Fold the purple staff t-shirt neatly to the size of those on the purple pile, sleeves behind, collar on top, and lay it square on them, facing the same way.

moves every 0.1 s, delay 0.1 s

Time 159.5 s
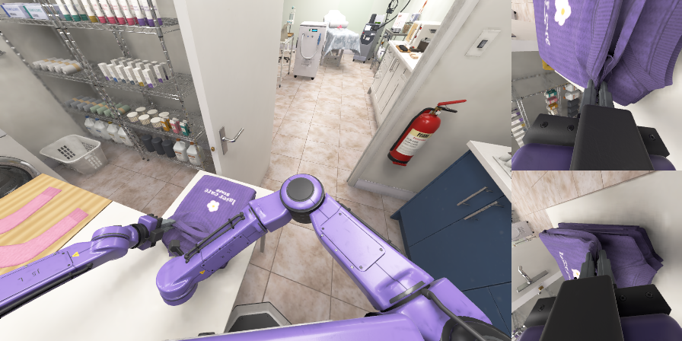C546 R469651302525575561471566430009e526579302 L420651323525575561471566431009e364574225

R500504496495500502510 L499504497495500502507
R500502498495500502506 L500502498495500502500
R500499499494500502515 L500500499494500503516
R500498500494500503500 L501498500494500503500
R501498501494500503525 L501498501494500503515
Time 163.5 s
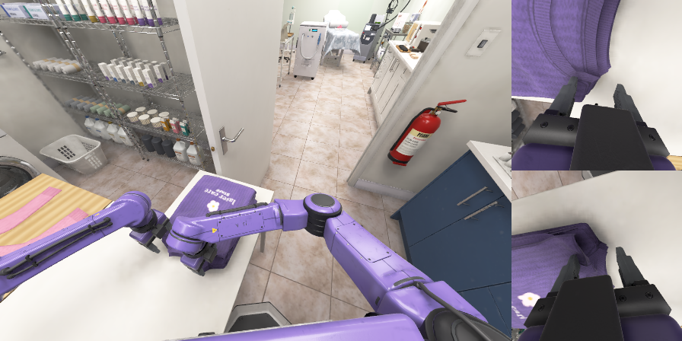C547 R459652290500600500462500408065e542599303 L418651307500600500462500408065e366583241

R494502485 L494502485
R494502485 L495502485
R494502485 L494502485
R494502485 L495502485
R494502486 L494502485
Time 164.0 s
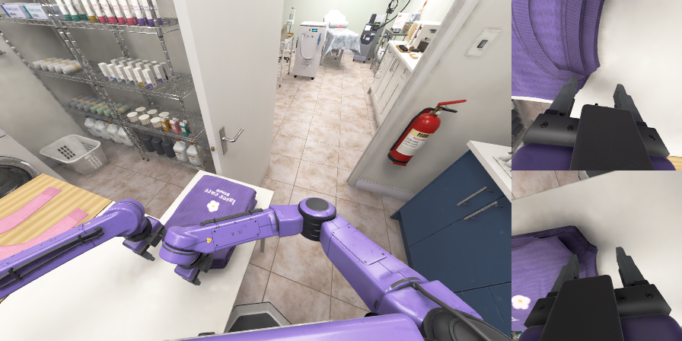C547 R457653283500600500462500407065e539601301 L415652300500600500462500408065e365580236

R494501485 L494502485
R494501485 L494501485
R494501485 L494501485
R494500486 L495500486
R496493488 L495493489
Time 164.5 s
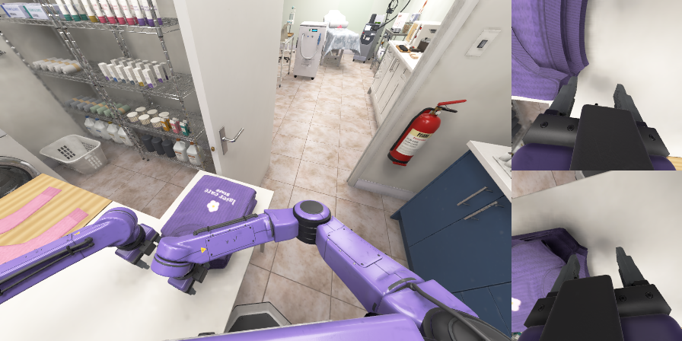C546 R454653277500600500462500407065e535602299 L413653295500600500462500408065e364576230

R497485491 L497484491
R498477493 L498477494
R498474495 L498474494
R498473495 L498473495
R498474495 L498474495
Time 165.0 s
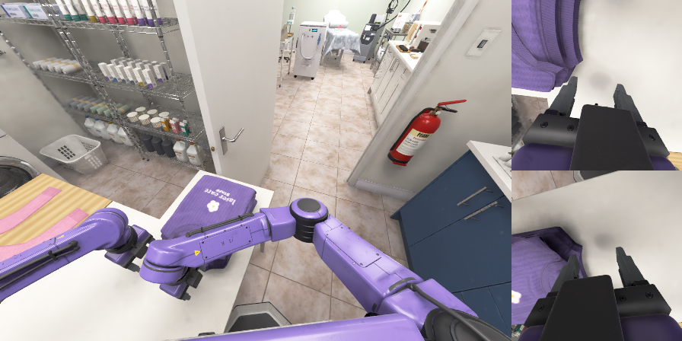C547 R453646274500600500462500407065e533599299 L411646291500600500462500408065e364572225

R499481496 L499482496
hold
L500496500
hold
hold
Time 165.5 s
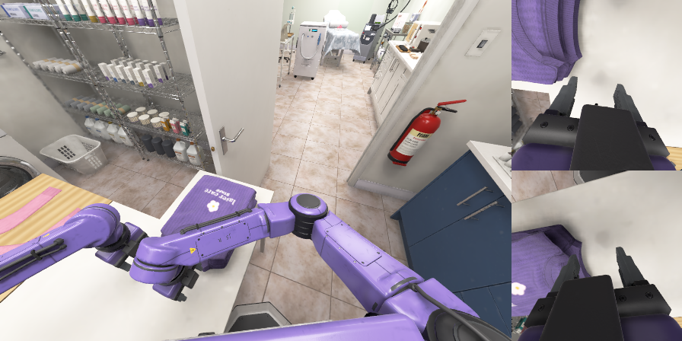C546 R452641273500600500462500407065e531595300 L411641290500600500462500408065e364570222

L500500500
R501499500500500500505 L499499499500500500503
R509494502500499500500 L495497498
R517489505500497500507 L490493497500500500503e502490490
R526484507500496500500 L485490497500499500500
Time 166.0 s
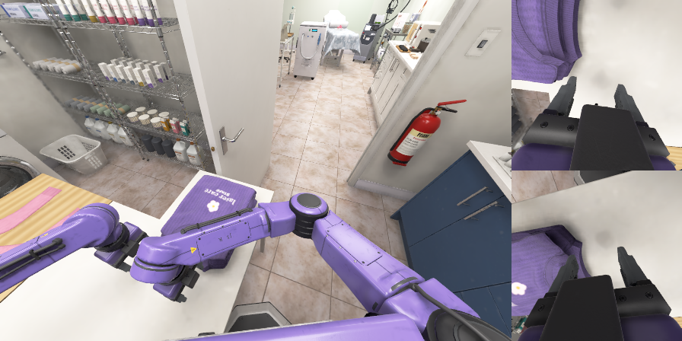C546 R454640273500600500462500407076e532595301 L410640290501600500462500408071e365570222

R531482508500495500507 L482488496500499500504
R535480509500495500500 L480486495
R537480510500495500508 L478485495500499500505
R539480511500494500500 L477484494
R541482511500494499503e539491510 L476484494500498500504
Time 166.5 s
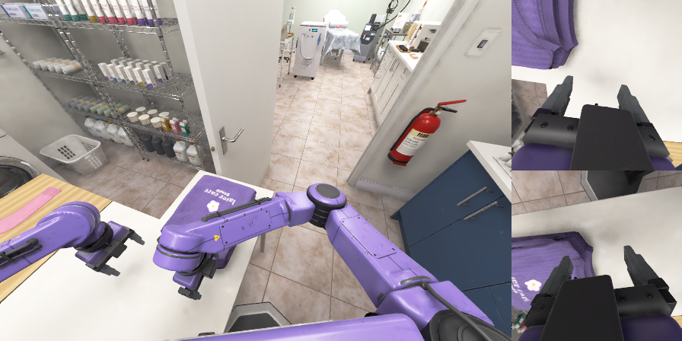C546 R466633277499600500469500405091e542591305 L403635289501600500463500407080e366565215

R544485512500494499500 L475484494
R545487512500494499500 L475484494500498500504
R547489513500494499500 L476484494
R548490514500494499500 L476484494500499500503
R549491514500494500500 L477485494
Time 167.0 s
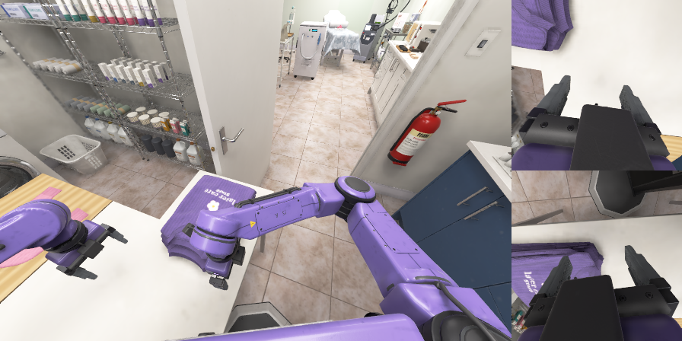C546 R483627281500600500477500403094e559588308 L393629286501600500465501406091e368561208

R550492515500494500500 L478486495500499500503
R551492514500495499500 L480487495
R551492515500495499500 L483488496
R551493515500495499500e557491482 L488492497499499501500
R550494515499494499500e556493478
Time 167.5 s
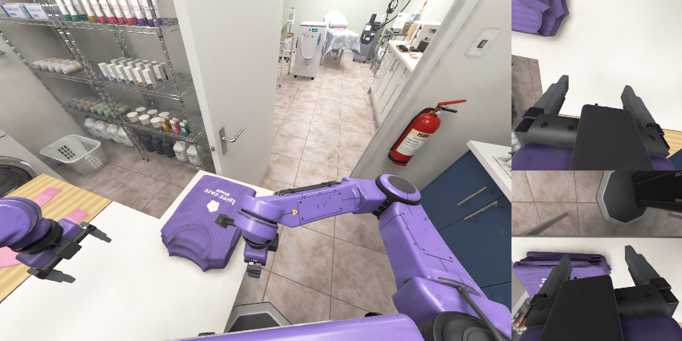C546 R502624287499600500484500401094e581584306 L385624284501600500465501406094e370559202

R550494516499494499500e555493474
R550495516500494499500 Le500498500
R549495516500495499500 L500500500500500500500
R548496515500495500500
R547497514500495500500
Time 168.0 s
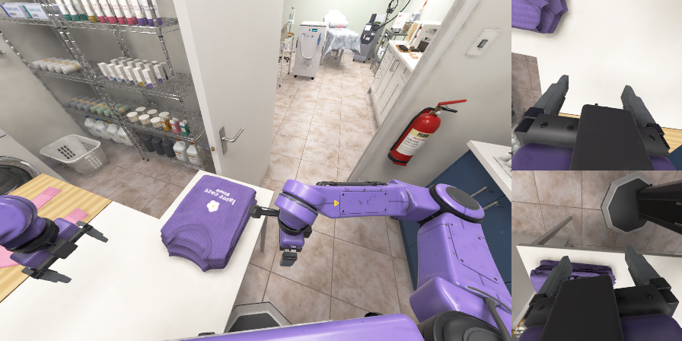C547 R522622293500600500492500400094e603581295 L384623284500600500466500406094e370559202

R545497514500495500500
R543498514500496499500
R540498513500496499500
R538499512500496499500
R534499511
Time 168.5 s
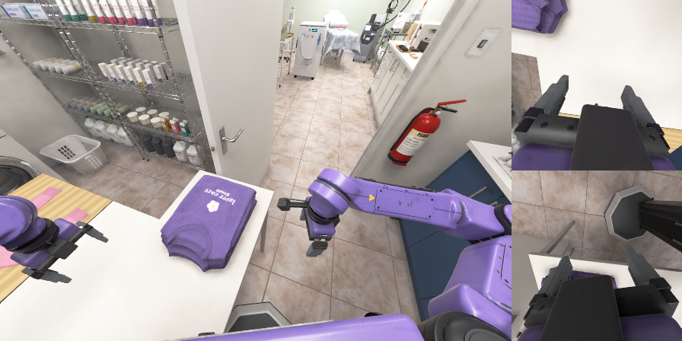C547 R539621298500600500498500400094e619577280 L384623284501600500466500406094e370559202

R524499508
R514500505500499500500
hold
hold
R500500500
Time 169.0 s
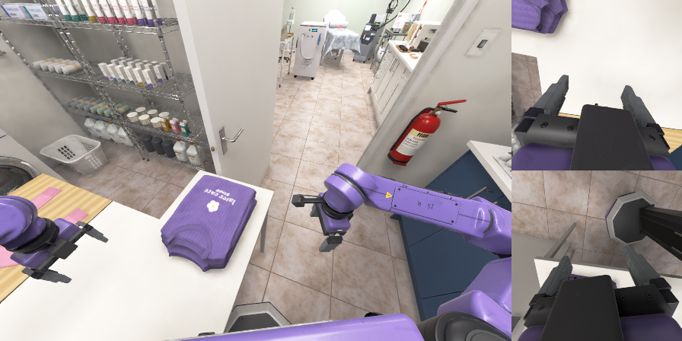C546 R546621300499600500501500400094e624575271 L384623284500600500466500406094e370559202

hold
hold
hold
hold
hold
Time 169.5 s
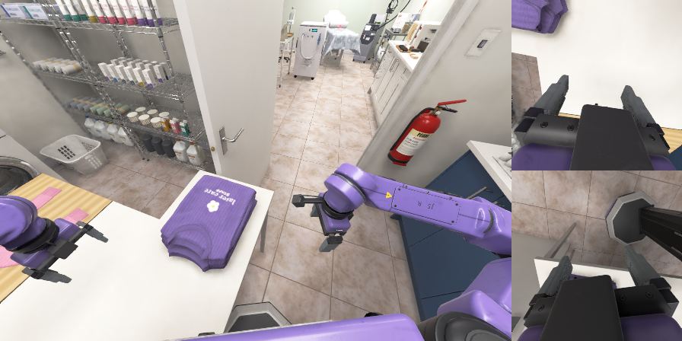C546 R546621300500600500501500400094e624575270 L384623284500600500466500406094e370559202

hold
hold
hold
hold
hold
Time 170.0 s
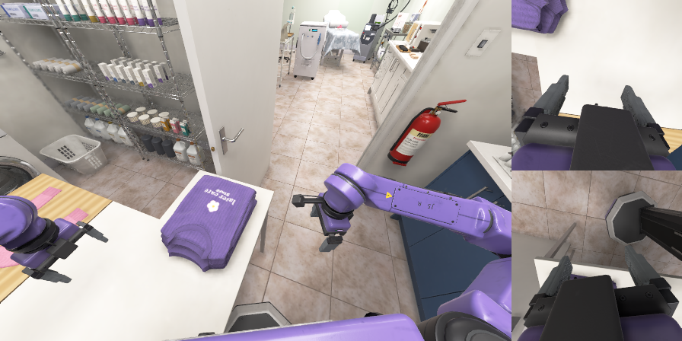C547 R546621300500600500501500400094e624575270 L384623284500600500466500406094e370559202

done
